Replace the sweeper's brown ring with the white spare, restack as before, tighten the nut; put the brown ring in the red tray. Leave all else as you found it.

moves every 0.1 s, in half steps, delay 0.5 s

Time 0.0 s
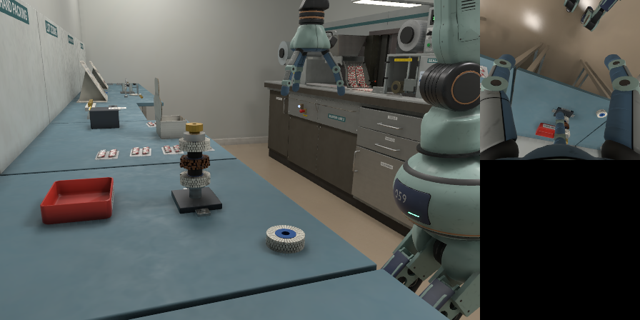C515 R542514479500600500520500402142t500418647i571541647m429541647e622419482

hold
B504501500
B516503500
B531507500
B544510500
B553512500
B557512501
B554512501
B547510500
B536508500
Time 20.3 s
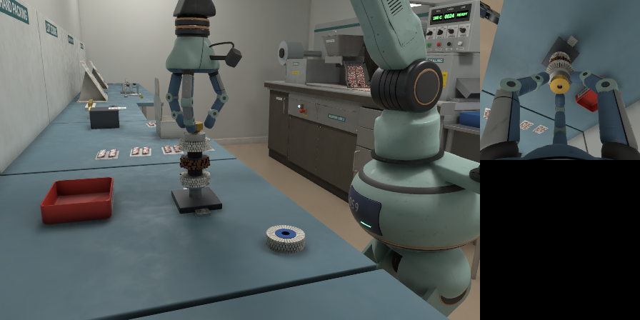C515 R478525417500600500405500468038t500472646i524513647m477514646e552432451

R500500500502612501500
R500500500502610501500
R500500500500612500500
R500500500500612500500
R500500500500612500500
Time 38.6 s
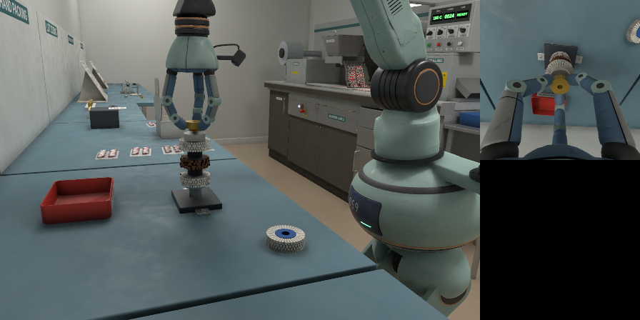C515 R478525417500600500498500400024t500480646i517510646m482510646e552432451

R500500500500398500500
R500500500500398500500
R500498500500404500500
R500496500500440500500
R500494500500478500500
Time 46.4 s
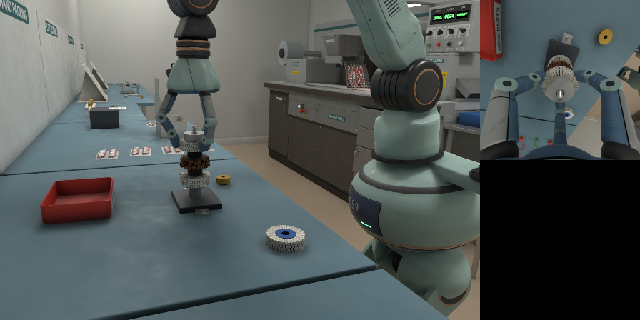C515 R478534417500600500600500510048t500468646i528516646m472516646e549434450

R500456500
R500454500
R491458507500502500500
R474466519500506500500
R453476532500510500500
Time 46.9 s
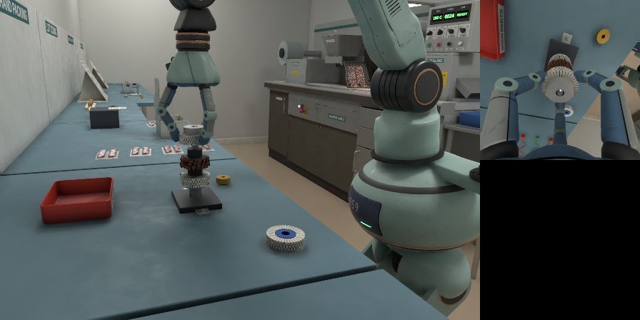C515 R478530417500600500600500509048t500468646i528516646m473516646e550433450

R437488545500514500500
R428502552500516500500
R424518556500518500500
R433540550500516500500
R449566539500510500500
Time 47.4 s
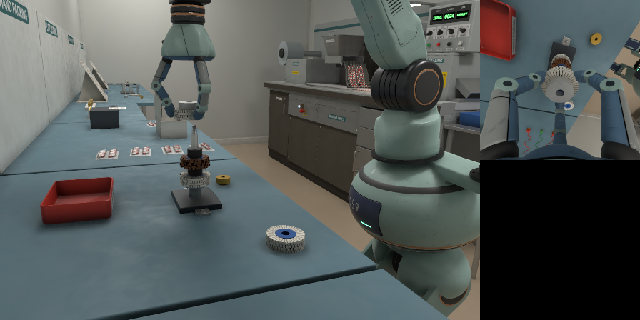C515 R475519420499600500600501506048t500468646i528516646m473516646e552431452

R462584527500506500500
R475592518501506503500
R487590510501504503500
R494584504
R497574503
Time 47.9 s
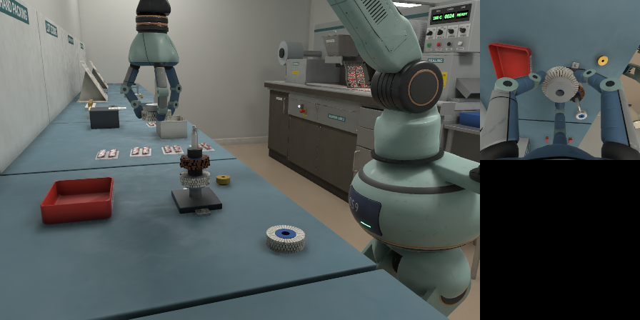C515 R457525434500600500600500492048t500468646i528516646m473516646e539440454

R499566502500502500500i487491495m512491495
R502554501
R502542501
R500530500
R500518500
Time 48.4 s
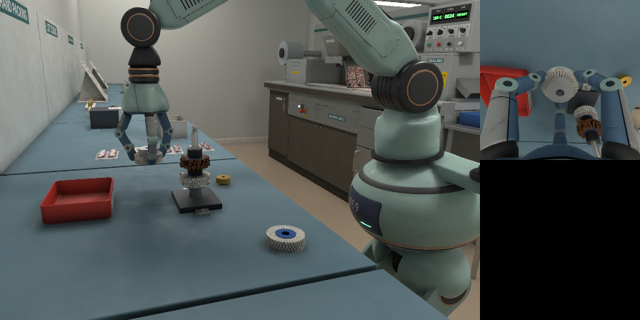C515 R451548437500600500599500488048t500468646i528516646m473516646e529450453

R500510500
hold
hold
R500502500500502500500t500509498i491494497m510494497
Rt500503499i497498499m503498499
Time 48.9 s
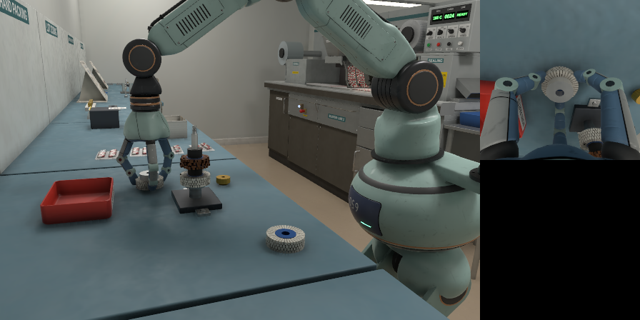C515 R451560438500600500599500487048t500468646i528516646m473515646e525455453

R500500500500502500500t500499500i501501500m499500500
R500496500t500497500i503502500m497501500
R500486500t500495500i504502500m496502500
R500472500t500494500i505503500m495503500
R500452500t500496500i503502500
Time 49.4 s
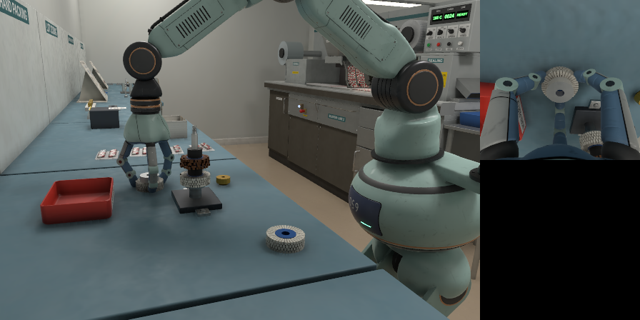C515 R451561438500600500599500487048t500468646i528516646m473516646e524455453

R500434500500498500500
R503416497
R507400494500498500500
R514394488500496500500
R523400482500494500500
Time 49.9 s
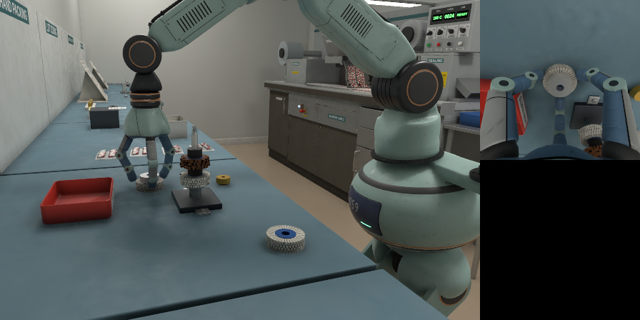C515 R451557438500600500599500486059t500462647i533519646m468518646e525454453

R539410469501490498500
R557428459501488498500
R573458446500484500500
R582484440498482499500
R579512443499482497500
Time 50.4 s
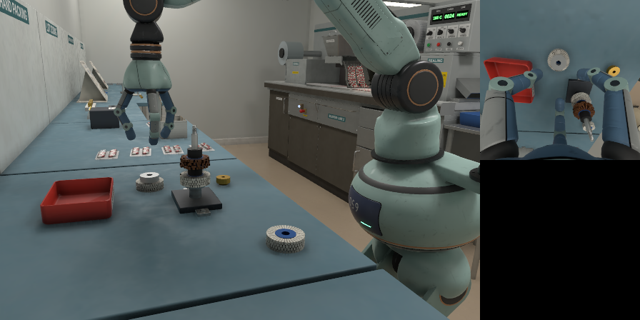C515 R454532436499600500599501489062t500461647i534519646m466519646e533445454

R566532452501484498500
R538552473501490498500
R513564490
R500560500498498499500
R499550502
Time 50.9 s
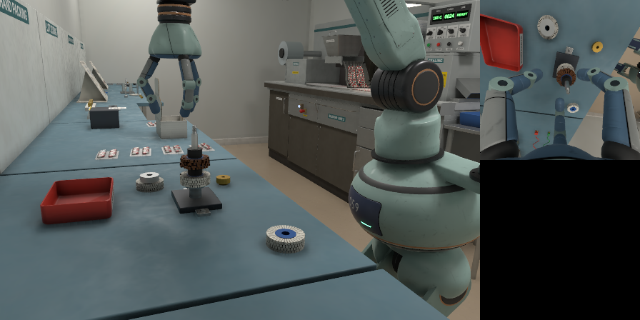C515 R472520422499600500600501502062t500461647i534519646m466519646e548434452

R499534502
R500520500
R500510500
R500504500
hold
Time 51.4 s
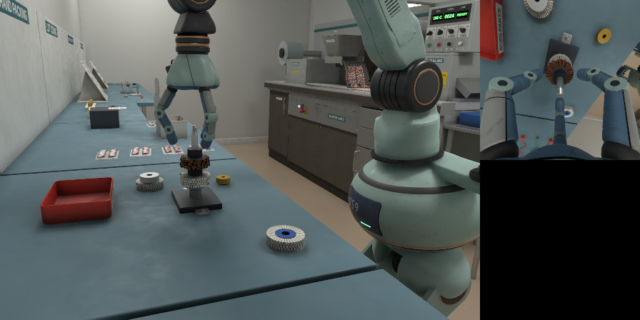C515 R478534417500600500600500509062t500461647i534519646m466519646e549433450

hold
Rt500505500i496498500m504498500
hold
Rt500505500m504498500
Rt500505500i496498500m504498500
Rt500505500i496498500m504498500
Rt500505500m504498500
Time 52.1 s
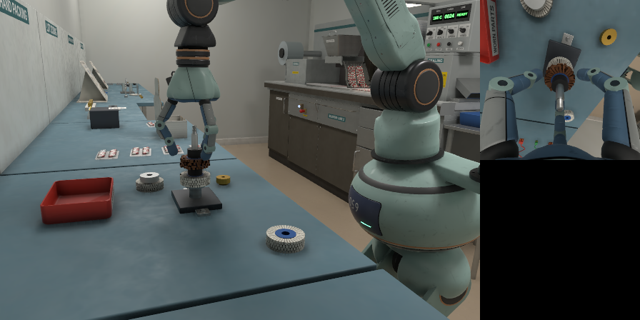C515 R478538417500600500600500509062t500461647i534519646m466519646e548435449

Rt500505500i496498500m504498500
Rt500505500i496498500m504498500
Rt500505500m504498500
Rt500505500i497498500m504498500
Rt500505500i497498500m504498500
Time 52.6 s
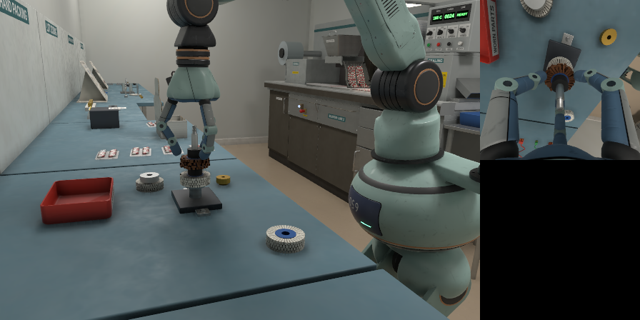C515 R478538417500600500600500509049t500468647i529516646m471516646e548435449

Rt500505500i497498500m504498500
Rt500505500i497498500m504498500
Rt500505500i497498500m504498500
Rt500499500i497498500m504498500
Rt500499499i496498500m504498500
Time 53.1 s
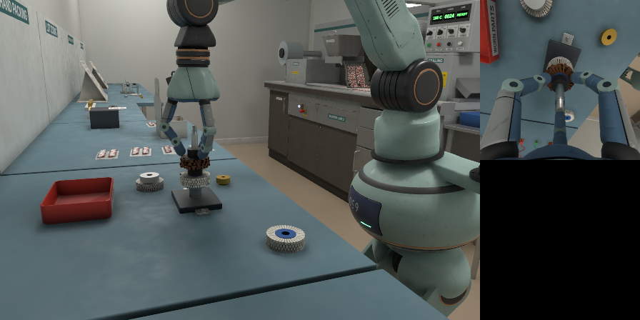C515 R478538417500600500600500509036t500476646i524514646m477514646e548435449

Ri501501500m504497500
Rt500504499i498499499m503498499
Rt500509497i493496496m507496496
Rt500510497i491495496m508495495
R500498500t500508497i493496497m507496496
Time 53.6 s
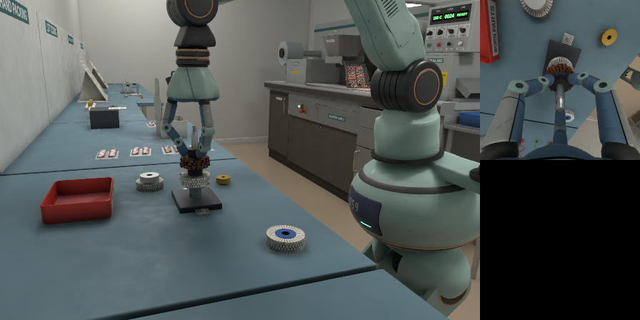C515 R478538417500600500600500509025t500481647i520511646m482511646e548435449

R502486501500498500500t500508497i492495497m508495496
R502472501m508494496
R500456500500498500500
R500446500500498500500t500509496i491495496m509494495
R500442500500498500500
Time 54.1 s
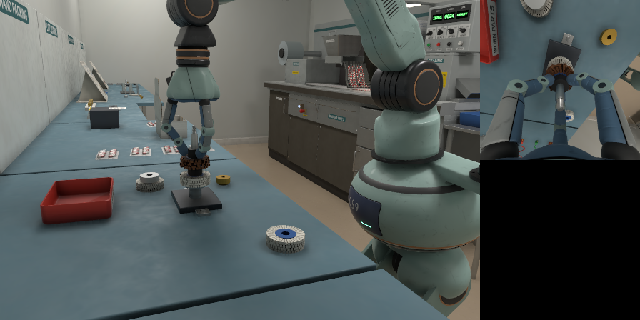C515 R478538417500600500600500509022t500481646i518511645m484510646e548435449

R502442496500498500500t500510496m510494495
R517452481500492500500
R535466463501486498500i490494495m510493495
R552482444501482498500
R562492431500478500500
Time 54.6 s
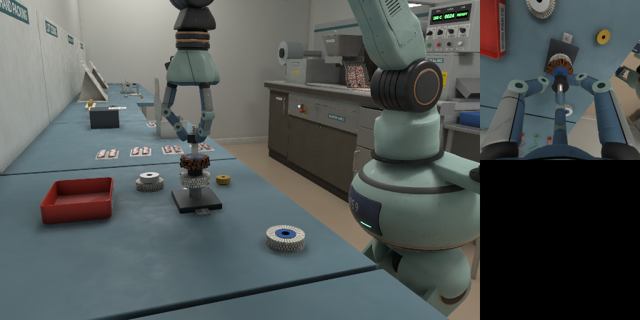C515 R478529417500600500599500511022t500481646i518510646m484510646e551432450

R569498425500476500500t500510495m511492494
R569500425500474500500t500511495i489493494
R569504425500474500500
R569510425498474499500
R568524429499476497500
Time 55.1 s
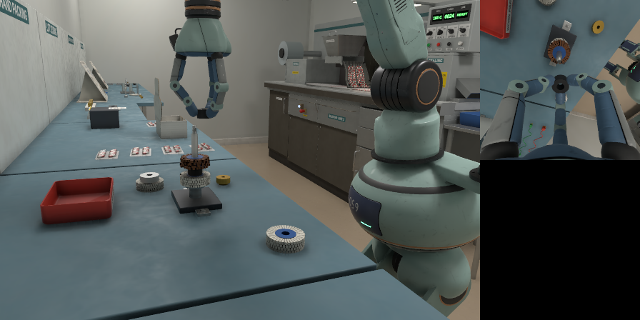C515 R485518410500600500598500520022t500482646i517511646m484510646e557429450

R561540435499478497500
R550556445498480499500
R540568458498484499500
R527570472498490499500
R515566485498494499500
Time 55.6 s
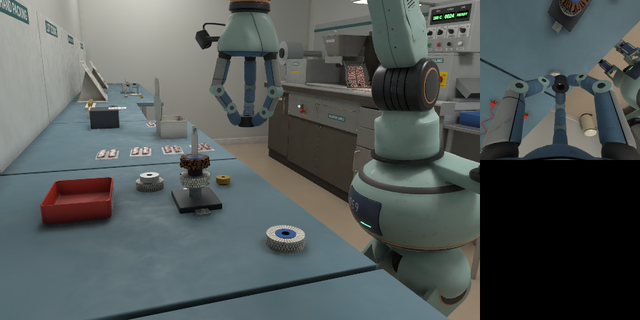C515 R504519390499600501590500543021t500482646i517511645m484510646e563428446

R508558491500496500500
R504548495500496500500
R501532498
R500524500
R501512503500498500500
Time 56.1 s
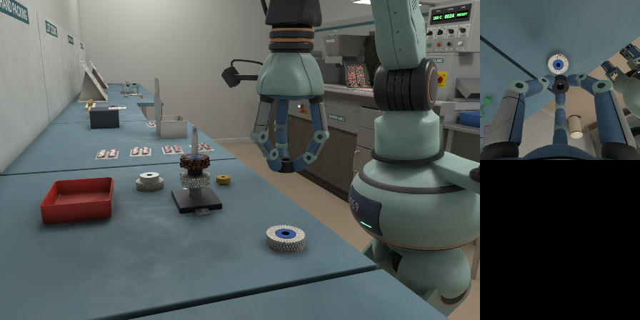C515 R516534376500600500582500557021t500482646i517511645m484510646e562431437

hold
hold
hold
R498514499
R496528498
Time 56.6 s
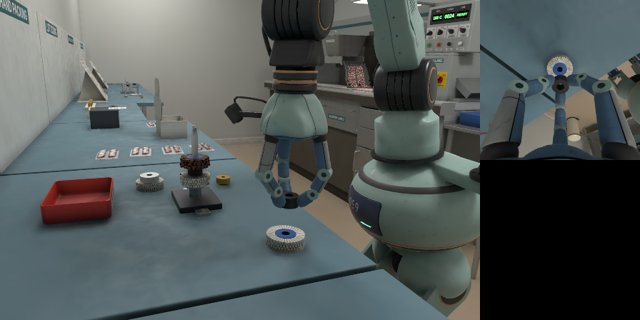C515 R517546375500600500580500559021t500482646i517511645m484510646e559434432

R496534498
R496532498
R498526499
R500522500
R500516500
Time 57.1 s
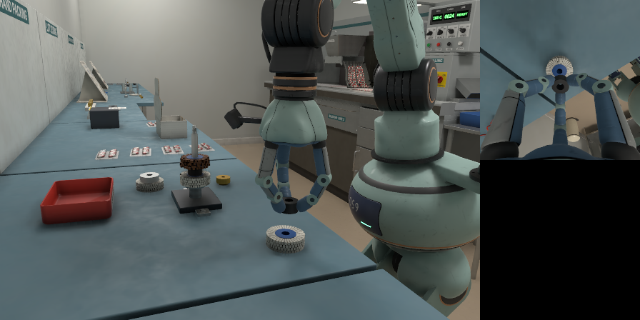C515 R517548375500600500580500560021t500482646i517511645m484510646e558435432

R500510500
hold
hold
hold
R500500500500502500500t500506498i494496498m506496498
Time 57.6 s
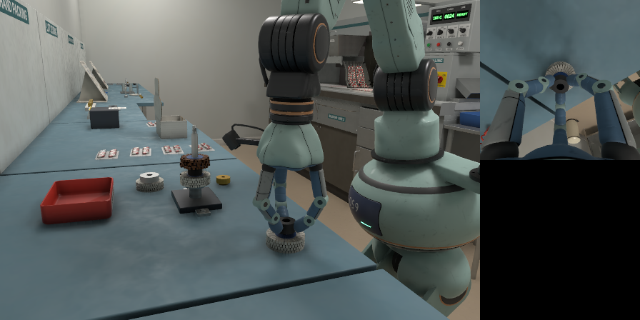C515 R516556375500600500580499560021t500482646i517511645m484510646e555438429

Rt500501500i499500500m501500500
R500498500500502500500t500498500i502501500m498501500
R500496500t500496500i504502500m497502500
R500486500t500488500i510505500m491505500
R500474500500502500500t500476500i520511501m480511500
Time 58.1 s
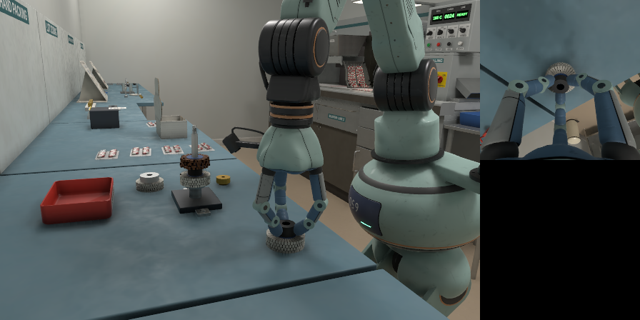C515 R516557375500600500580500560021t500482646i517511645m484510646e555439428

R500454500t500480500i516508501m482509500
R497436501500502500500
R493418506500504500500
R488408512500506500500m498501500
R476404525500510500500
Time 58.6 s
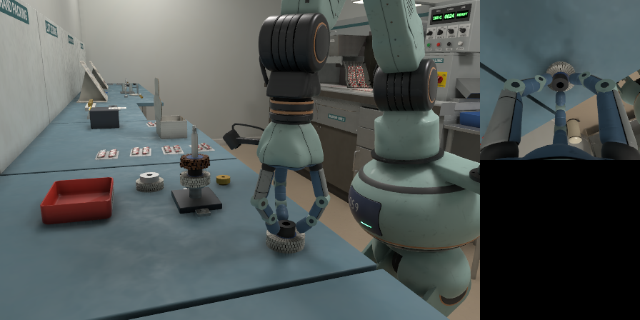C515 R516555375500600500581500559036t500474647i523514646m479513647e555438429

R466412540500514500500
R450430555500518500500
R439450565501522498500
R431470575501526498500
R429488578502526501500
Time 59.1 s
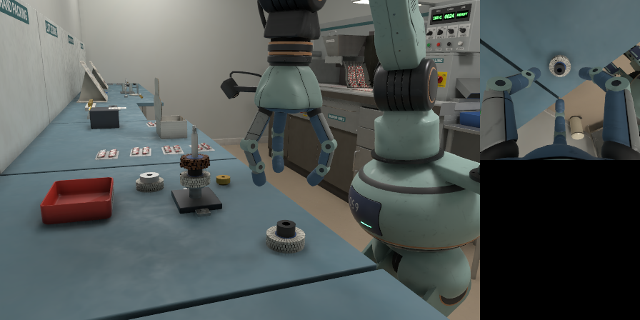C515 R514534377500600500583500555069t500457647i537521647m463521647e561432436

R427496580502526501500
R427500580502526501500
R429504578502526501500
R434512574502524501500
R450538557501518503500
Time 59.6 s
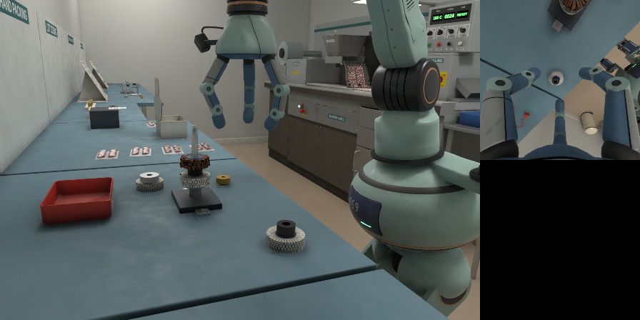C515 R500519394501600499593500538069t500457647i537521647m463521647e562428446

R471564533499510502500
R487574514500506500500
R498570504
R501560498502502501500
R501548498
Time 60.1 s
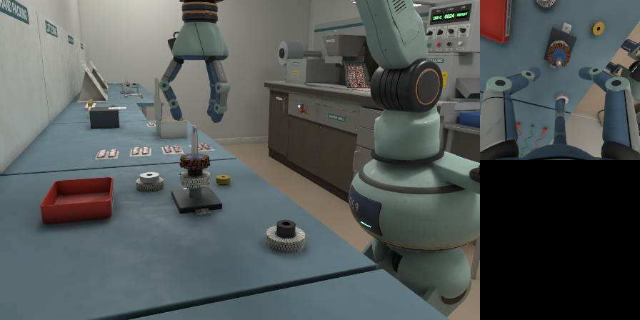C515 R481521415500600500599500515069t500457647i537521647m463521647e555430451

R501532498499502502500
R502520501
R502510501
hold
hold
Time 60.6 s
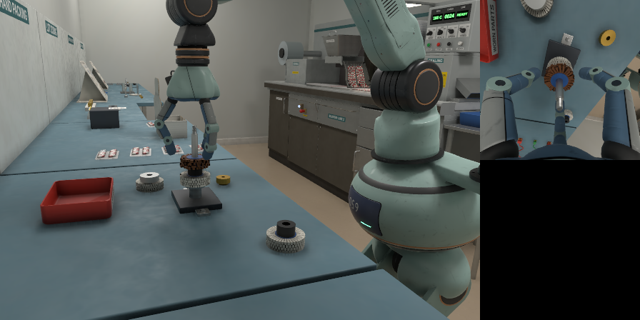C515 R478539418501600500599499511069t500457647i537521647m463521647e548435449

hold
Rt500505500i495497500m504498500
hold
Rt500505500m504498500
Rt500505500i495497500m504497500
Rt500505500i495497500m504497500
Rt500505500i495497500m504497500
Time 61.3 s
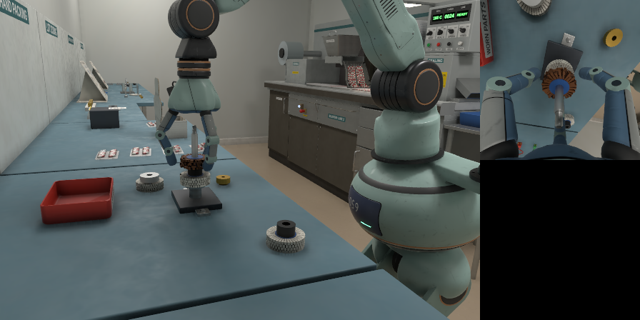C515 R478543418500600500600500510069t500457647i537521647m463521647e546436448

Rt500505500i495497500m505498500
Rt500501500i499500500m505498500
Rm501500500
Rt500505498i493496497m505497498
Rt500510497i487493495m510494496
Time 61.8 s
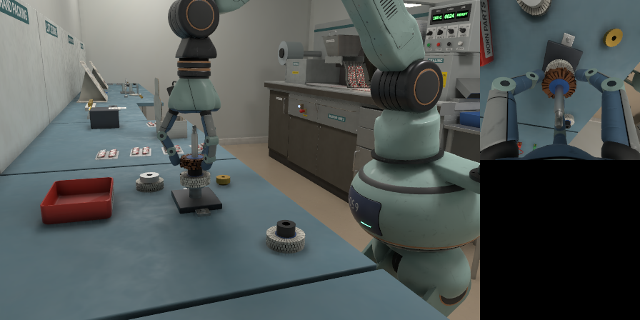C515 R478543418500600500600500510055t500465647i530517647m468518647e546436448

Rt500513496i483490494m514492495
R500494500i485491494
R500482500
R500468500500498500500
R500456500
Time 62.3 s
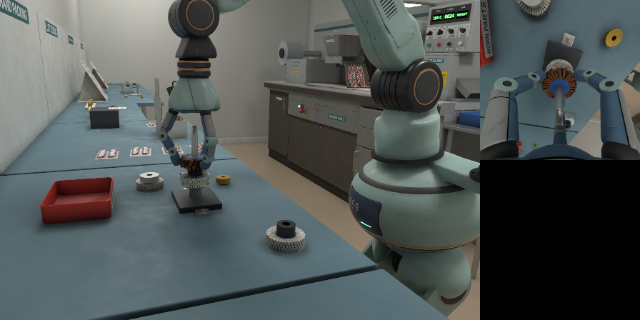C515 R478543418500600500600500510050t500466647i528516647m471517647e546436448

R500448500
R500444500500498500500
R498446499
R498446499501498498500
R486454498
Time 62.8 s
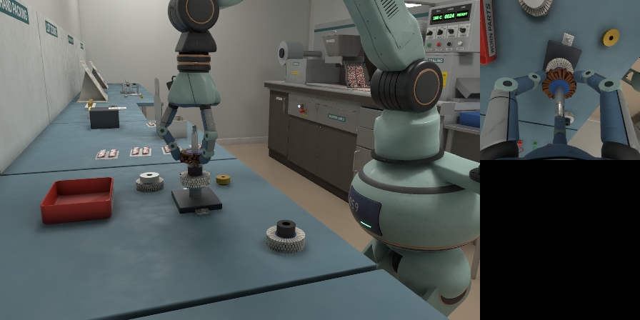C515 R478539418500600500599500511048t500467647i527516646m472516646e547435449

R462472492500500500500
R438492488499500502500
R418510484499502502500
R408520482498502504500
R403526482498502504500
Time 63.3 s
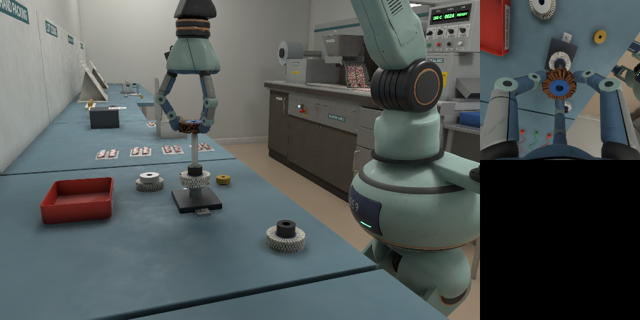C515 R478524418500600500599500512048t500467647i527516646m472516646e552431451

R405528483500502504500
R405534483500502504500
R409542483
R419550485498500504500t500512496i486490495m513492495
R433554489
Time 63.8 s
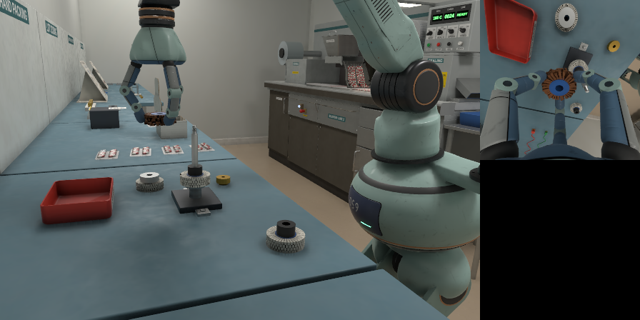C515 R461523414499600499599501511048t500467647i527516646m472516646e539441447

R451556492498500504500
R470556494
R485548496
R492540499499498502500
R496530498
